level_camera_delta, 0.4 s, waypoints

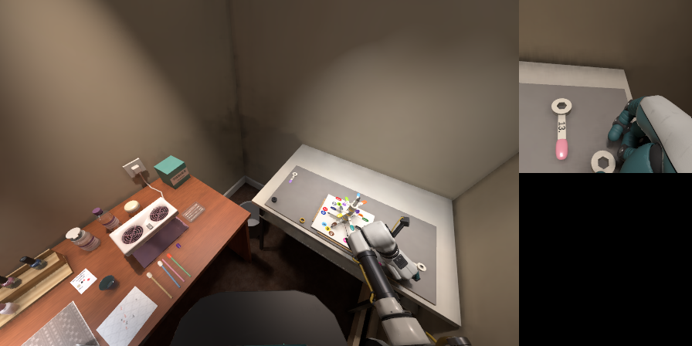R 518 710 209, 36 91 21, 51 0 -86, 21, tips 17 21 106, 17 72 107, 6 43 74, -10 40 66, -22 39 59. Base. Camera 1516, 0 71 70, 100 0 0

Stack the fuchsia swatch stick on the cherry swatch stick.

R500518501500499500493t501505500i501495500m500500500r500500500l501500499 B500500500
